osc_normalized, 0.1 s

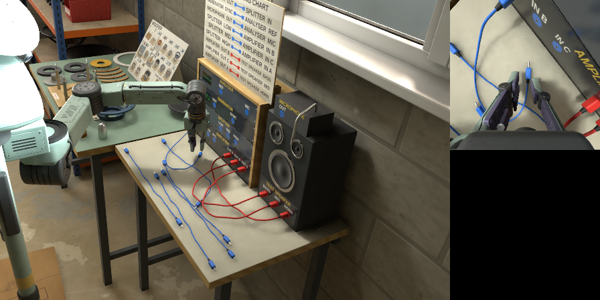R 793 176 56, 15 16 -98, 75 -67 0, 21. Base. Camera 69 -1115 954, 47 71 -52, 86 -51 7

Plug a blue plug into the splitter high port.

[0.009, -0.009, -0.041, 0.010, 0.000, -0.021, 0.65, 0.000, 0.000, 0.000]
